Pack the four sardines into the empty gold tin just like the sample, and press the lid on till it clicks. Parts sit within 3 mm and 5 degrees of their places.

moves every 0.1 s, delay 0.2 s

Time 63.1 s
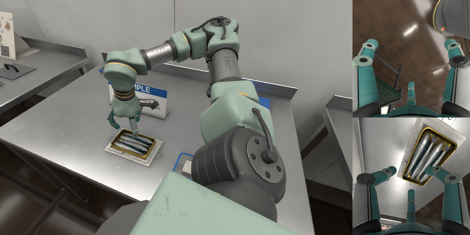C543 R457607353491600504454500411077t500452647i540523647m460523647e529537371 L402571117500600500546500589142t500582647i571459647m429459647e385524183 E438544

Ri516509499
Rt500492499m493504499
hold
hold
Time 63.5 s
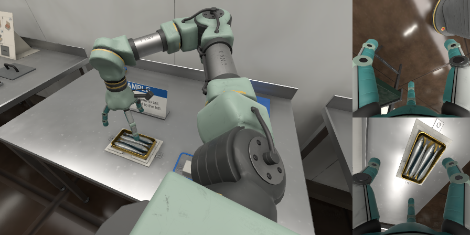C543 R457603353500600500454500411142t500419647i570540647m430540647e524533370 L402571117500600500546500589142t500582647i571459647m429459647e386524183 E438544

B500503497
R501499500 B498513488
B496527475
B494541462
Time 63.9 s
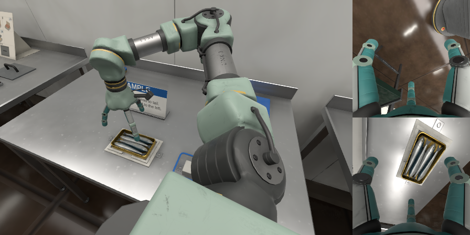C543 R457603352500600500454500411142t500418646i571541647m429541647e524533370 L402571117500600500546500589142t500582647i571459647m429459647e385524183 E438544

B494552452
B493560445
R500499498500500500500 B493565441
R500500501 B493565440
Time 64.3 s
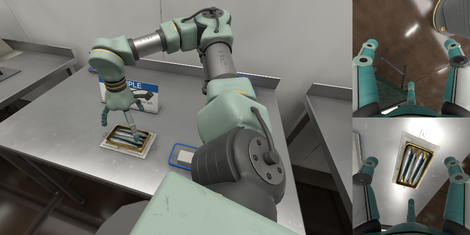C543 R457603352500600500454500411142t500418646i571541647m429541647e523533369 L402571116500600500546500589142t500582647i571459647m429459647e385524180 E438544

B493561443
B494553450
B495542461
B496529473
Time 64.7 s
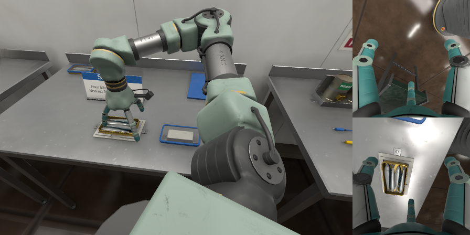C543 R457603353500600500454500411142t500418646i571541647m429541647e524533371 L402572117500600500546500589142t500582647i571459647m429459647e385524184 E438544

B497515486
hold
hold
L502498501
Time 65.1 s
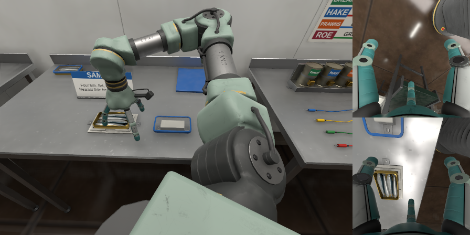C543 R457603354500600500454501411142t500418646i571541647m429541647e525534372 L402572118500600500546499589142t500582647i571459647m429459647e386524185 E438544

hold
hold
hold
hold
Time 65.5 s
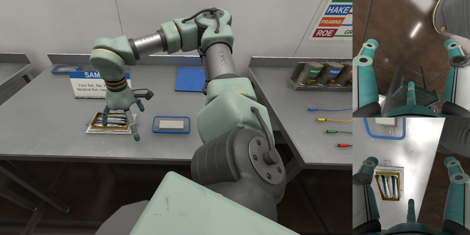C543 R457603352500600500454500411142t500418646i571541647m429541647e524533369 L402571116500600500546500589142t500582647i571459647m429459647e385524182 E438544

hold
hold
R504500501500499500500
R507500501500498500500
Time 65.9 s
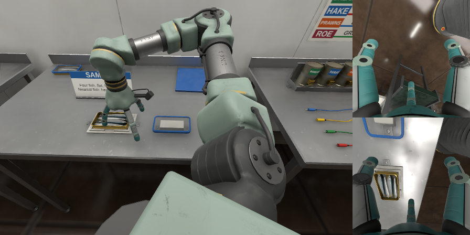C543 R457603353500600500454500411142t500418646i571541647m429541647e524533370 L402571117500600500546500589142t500582647i571459647m429459647e386524183 E438544

R518502504500494500500
R530505508500490500500
R546509513500484500500e548526499
R558512517500481500500e561537495
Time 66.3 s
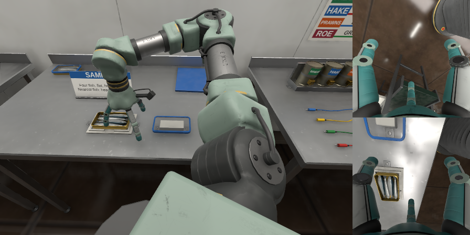C543 R459603353500600500456500410142t500418646i571541647m429541647e527534370 L402571117500600500546500589142t500582647i571459647m429459647e386524183 E438544

R565514519500478500500
R565516520500478500500
R558519517500480500500
R547522514500484499500
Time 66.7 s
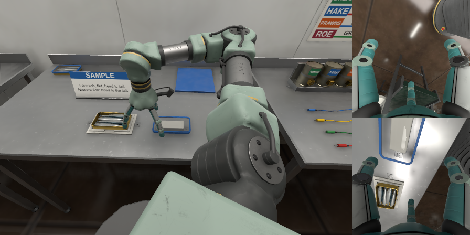C543 R476608359500600500475500403142t500418646i571541647m429541647e546545369 L402572117500600500546500589142t500582647i571459647m429459647e385524183 E438544

R532517508501489499500
R518510504501493499500
R508502501
R503500500500499500500
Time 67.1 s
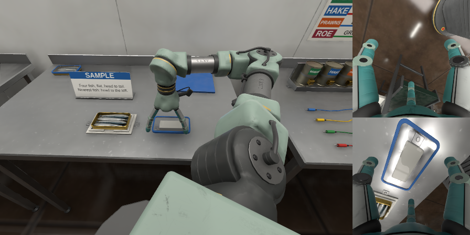C543 R493615364500600500496500400142t500418646i571541647m429541647e563556362 L402572117500600500546500589142t500582647i571459647m429459647e385524183 E438544

hold
hold
hold
R500500499
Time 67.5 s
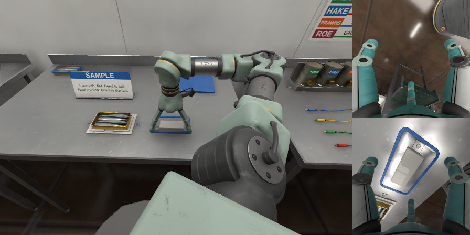C543 R495616365500600500499500400142t500418646i571541647m429541647e565557361 L402572117500600500546500589142t500582647i571459647m429459647e385524183 E438544

R500503499
R500508499
R501513499500501500500
R501512499
R501509499
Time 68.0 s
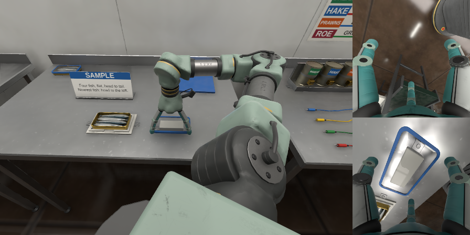C543 R495617365500600500498500400142t500418646i571541647m429541647e565557361 L402572117500600500546500589142t500582647i571459647m429459647e385524183 E438544

R501504499
hold
hold
hold
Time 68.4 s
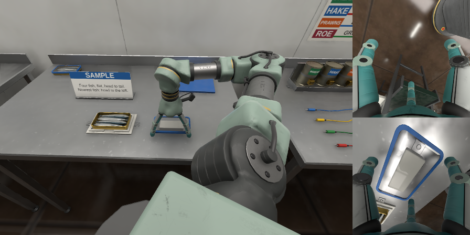C543 R495621365500600500498500400142t500418646i571541647m429541647e565557361 L402572117500600500546500589142t500582647i571459647m429459647e385524183 E438544

Rt500510500i493496500m507496500
Rt500513500i490494500m510494500
Rt500512500i490494500m509495500
Rt500508500i492495499m508496499
Rt500497501i501500500m503498500
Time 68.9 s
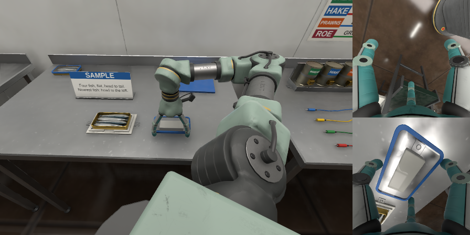C543 R495621365500600500498500400127t500429647i562536647m438536647e565558361 L402572117500600500546500589142t500582647i571459647m429459647e385524183 E438544

Rt500493500m503497500
Rt500500501i496497501m503497501
Rt500507501i488493501m508495501
Rt500512501i483491501m512493501
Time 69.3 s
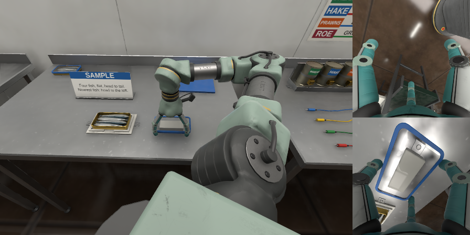C543 R495621365500600500498500400125t500426647i562535647m442534647e565558361 L402572117500600500546500589142t500582647i571459647m429459647e385524183 E438544

Ri488493501m511493501
Rt500513501i492493500m510491500
Ri495492500
Rt500511501i496492500m506491500
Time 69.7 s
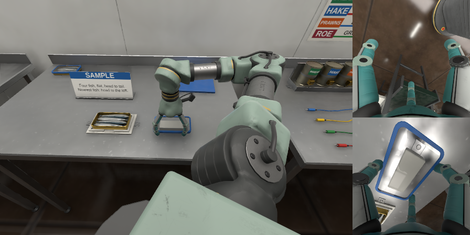C543 R495621365500600500498500400111t500429647i550532648m448532647e565558361 L402572117500600500546500589142t500582647i571459647m429459647e385524183 E438544

Rt500509501i499494500m502492500
Rt500507501i502496500m499494500
Rt500506501i503497499m498496500
R500496499t500505501i503498499m498498500
R499490499i503499500m498498500
R494484500t500504501m498498500
R487480501m498499500
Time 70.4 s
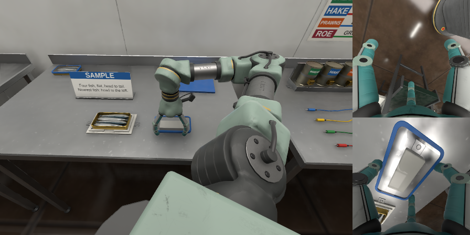C543 R495621365500600500497500400114t500428646i552531647m447532647e565557361 L402572117500600500546500589142t500582647i571459647m429459647e385524183 E438544

R474481502i501499500m498499500
R461487503
R448493505t500506501i500497500m500497500
R440497505t500508501i498495500m503495500
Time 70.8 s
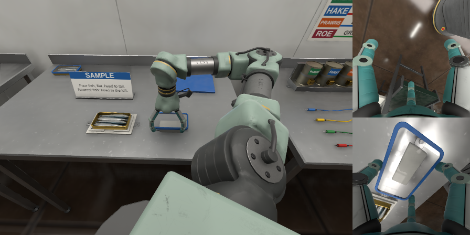C543 R491616365500600500497500400116t500428646i554532647m446533647e561555363 L402572117500600500546500589142t500582647i571459647m429459647e385524183 E438544

R436497506t500509501i496494500m505493500
R435497505t500508501i498494500m503494500
R435496506t500506501i500496500m500496500
R435496505t500505501i501497500m499497500
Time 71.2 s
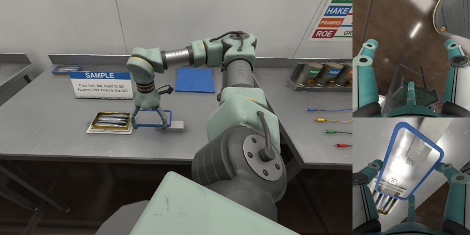C543 R469614367501600500498500400114t500429646i553532647m447532647e536544371 L402572117500600500546500589142t500582647i571459647m429459647e385524183 E438544

R436497506t500505501i501498500m498498500
R437499505t500504501
R443502505i501499500m498499500e439495492
R452503504500501501500e448498491
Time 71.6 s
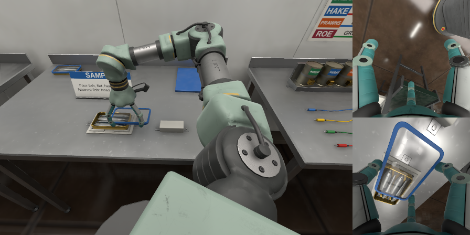C543 R449613369501600499498500400115t500428646i553532647m446532647e519541371 L402572117500600500546500589142t500582647i571459647m429459647e385524183 E438544

R466503503t500504501
R480501502t500503501
R491501501i502499500
R498502500
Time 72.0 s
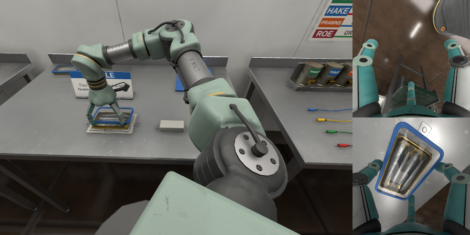C543 R431614370501600499497499400116t500428646i553532647m445533647e500540368 L402571117500600500546500589142t500582647i571459647m429459647e386523183 E438544

R501504500t500505500i501497500m500497500
R501504500t500507501i499496500m502496501
R501503500t500508501i498495500m503496501
Rt500506501i500496500m501496500
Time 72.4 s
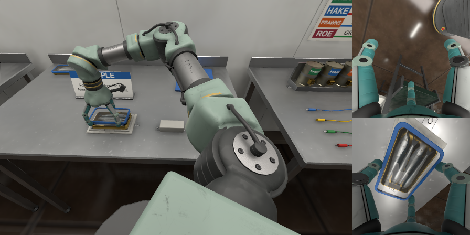C543 R429615371500600499497499400116t500428646i554533647m445532647e498541368 L402571117500600500546500589142t500582647i571459647m429459647e386523182 E438544

Rt500505501i498497500m502498500
Rt500504501i498498500m500499500
Ri499499500
Rt500504501i500499500m499499500
Ri501498500
Rt500503500m499499500
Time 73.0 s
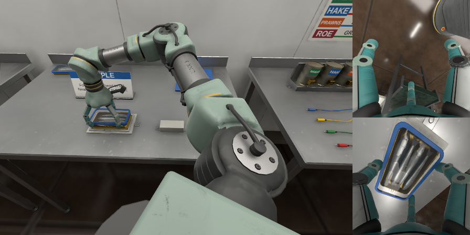C543 R429617371500600499497499400116t500428646i553533646m446533647e498541368 L402571117500600500546500589142t500582647i571459647m429459647e386523183 E438544

hold
Ri500499500
R502499499
hold
Rt500502501i501498500m499499500
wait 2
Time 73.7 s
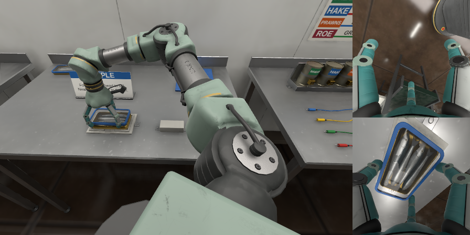C543 R429617371500600499497499400116t500428646i553533646m445533647e499541368 L402571117500600500546500589142t500582647i571459647m429459647e386523183 E438544

R502500500500499500500t500504501i499498501m500498500
R502501500499499499500t500505501i498497501m502498500
R503503500t500506501i497497501m502497501
R502504500t500506501i496496501m503496501
R502505500
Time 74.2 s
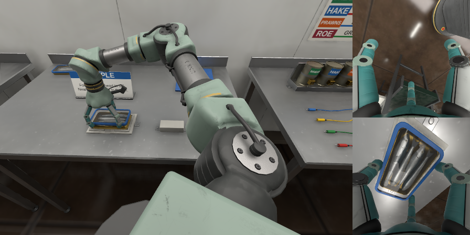C543 R430617371500600499497499400115t500428646i553532647m446533647e499541368 L402571117500600500546500589142t500582647i571459647m429459647e386523183 E438544

R502506500t500507501i496496500m504496500
R501505500
Ri495495500m504496500
Rt500506501i497496500m502497500
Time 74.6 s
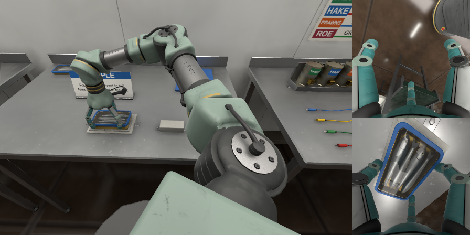C543 R430619371501600498497499400114t500429646i552532647m447532647e498542368 L402571117500600500546500589142t500582647i571459647m429459647e386523183 E438544

R501499499t500505501i499497500m501498500
Rt500504501i500497500m500498500
Ri500498500m500498500
Rt500503500i500498500m499499500
Rt500502500i500499500
Rt500501500
Rt500499500i501500500m499500500
Rt500498500i502501500m498501500
Rt500497500i503502500m497502500
Rt500496500i504502500m496502500
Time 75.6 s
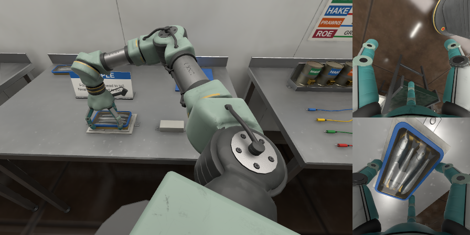C543 R430620371501600499497499400117t500427646i553533647m446533647e498543368 L402571117500600500546500589142t500582647i571459647m429459647e386523183 E438544

Rt500494500i511505500m490505500
Rt500498501i510504500m491504500
Rt500501501
hold
Ri501500500
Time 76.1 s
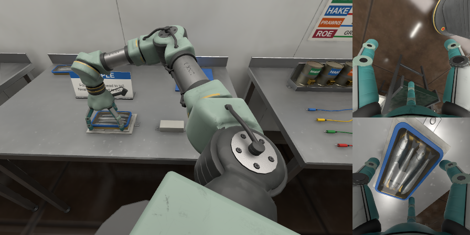C543 R430620371501600499497499400136t500421646i564538647m436538647e498543368 L402571117500600500546500589142t500582647i571459647m429459647e386523183 E438544

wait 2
R501495500
R501492499
R501488499
R501488499
R501491500
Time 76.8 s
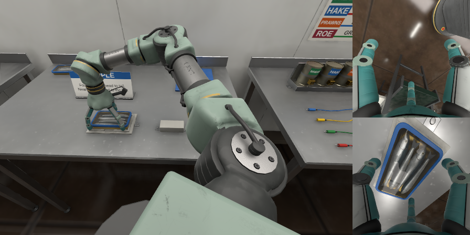C543 R430619371501600499497499400137t500423647i566539647m434539647e498543368 L402571117500600500546500589142t500582647i571459647m429459647e386523182 E438544

hold
hold
hold
Rt500504500i497498500m503498500
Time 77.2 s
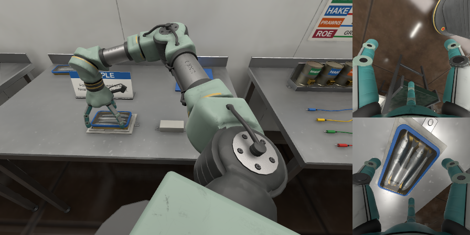C543 R430616371501600499497499400137t500423647i566539647m434539647e499541368 L402571117500600500546500589142t500582647i571459647m429459647e386523183 E438544

R502498500t500512500i490494500m510494500
Rt500511500i490494500m510494500
R502498501t500508500i490494500m509494500
Rt500505500i490494500m510494500
R501499501t500504500i490494500m510494500
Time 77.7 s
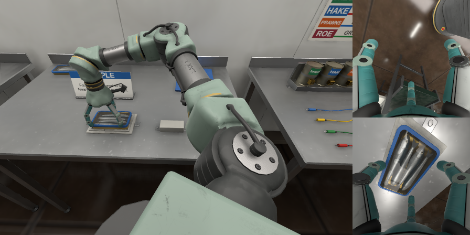C543 R430616371501600499498499400113t500435647i555532647m445532647e499541368 L402571117500600500546500589142t500582647i571459647m429459647e386523183 E438544

R501499501501500501500t500505500i496498500m504498500
Rt500507500i496498500m504498500
R502499501t500509500
Rt500499500i495497500m505497500
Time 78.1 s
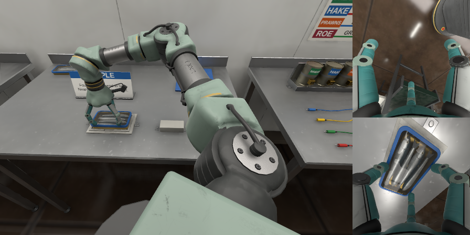C543 R430616372501600499497499400097t500440647i547528647m452528647e499541368 L402571117500600500546500589142t500582647i571459647m429459647e386523183 E438544

R502499501t500499500i499499500m501499500
Rt500502500
R501499501501500500500t500503500i497498500m503498500
R501499501t500506499i492495499m508495499
R501500501t500500499i499500500m501500500
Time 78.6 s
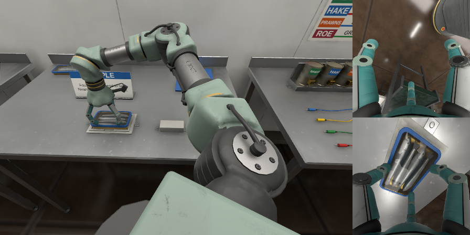C543 R430616372500600499498499400089t500446647i544526647m455526647e499541368 L402571117500600500546500589142t500582647i571459647m429459647e386523183 E438544

R501501500t500501500i504502500m496502500
R501505500
R501509499
R502512499
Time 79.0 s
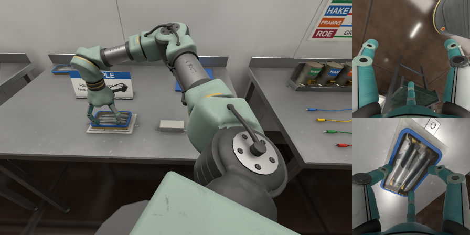C543 R430617372500600500498500400084t500448646i542524647m458524647e499541368 L402571117500600500546500589142t500582647i571459647m429459647e386523183 E438544

R502515499
R502517500
Ri501502501m497502501
hold
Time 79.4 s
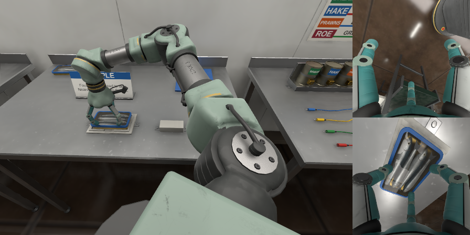C543 R430618373499600500497500400086t500448647i545525646m457525646e499542369 L402571117500600500546500589142t500582647i571459647m429459647e385524183 E438544

Rt500501500i500503502
R503515500m496502501
R503512500
R503505500m495502501
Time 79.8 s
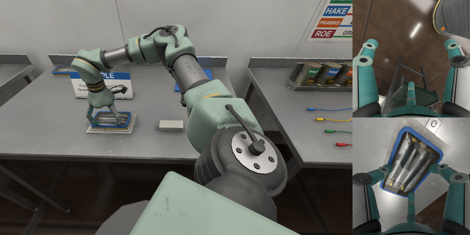C543 R429618373499600500497500400087t500448646i545525645m457525646e498543370 L402572117500600500546500589142t500582647i571459647m429459647e385524184 E438544

R503499500i500503503m495503502
R503496500
R502495500i501503502m494503502
R502495499
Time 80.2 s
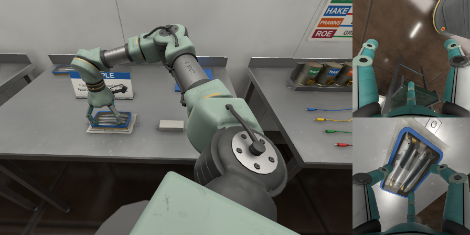C543 R430618373500600500497500400086t500448647i544525647m456525646e498542369 L402571117500600500546500589142t500582647i571459647m429459647e385524183 E438544

Ri501501500m499500500
Ri500499499m503498499
Ri500498498
Rm503499499
